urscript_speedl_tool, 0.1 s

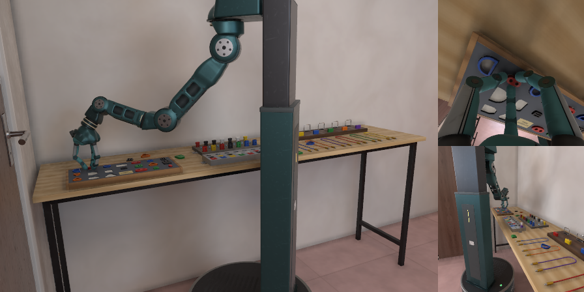R -524 389 1334, 0 100 0, 90 0 43, 19, tips 0 -17 152, 16 9 152, -16 9 152. Base. Camera 426, -1 24 97, 100 3 0

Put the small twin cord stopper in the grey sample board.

speedl(in_tool([0.000, 0.000, 0.000, 0.00, 0.00, 0.00]), a=5)
rq_move(226)
set_thumb([0.000, 0.000, 0.000])
set_index([0.009, 0.000, 0.011])
set_middle([-0.011, 0.000, 0.008])
set_base([0.000, 0.000, 0.00])
